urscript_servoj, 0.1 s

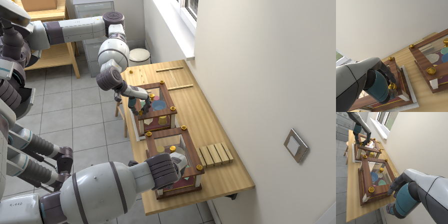R joints 129 88 -105 97 114 -60 -43, 626 -560 236, 0 -1 -100, 71 71 0, 27, tips 21 34 153, 34 82 154, 8 81 154. L joints 112 17 -95 121 50 -102 113, 580 -117 181, 0 0 -100, -98 -20 0, 16, tips 21 -41 153, 34 -77 154, 8 -77 154. Torso joints 461. Base. Camera 474 -1040 1067, 19 69 -70, 97 -25 1
servoj([2.2450, 1.5379, -1.8252, 1.6946, 1.9921, -1.0448, -0.7522]) # right
rq_move(196) # right
set_thumb([0.021, 0.034, 0.153]) # right
set_index([0.034, 0.082, 0.154]) # right
set_middle([0.008, 0.081, 0.154]) # right
servoj([1.9522, 0.2955, -1.6604, 2.1034, 0.8790, -1.7790, 1.9700]) # left
rq_move(221) # left
set_thumb([0.021, -0.041, 0.153]) # left
set_index([0.034, -0.077, 0.154]) # left
set_middle([0.008, -0.077, 0.154]) # left
set_torso([0.461])
set_base([0.000, 0.000, 0.0000])

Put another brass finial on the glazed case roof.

rq_move(197) # right
set_index([0.034, 0.081, 0.154]) # right
servoj([1.9505, 0.2941, -1.6613, 2.1049, 0.8776, -1.7804, 1.9726]) # left
rq_move(252) # left
set_thumb([0.022, -0.049, 0.151]) # left
set_index([0.033, -0.073, 0.153]) # left
set_middle([0.008, -0.072, 0.152]) # left
set_base([0.000, 0.000, -0.0001])
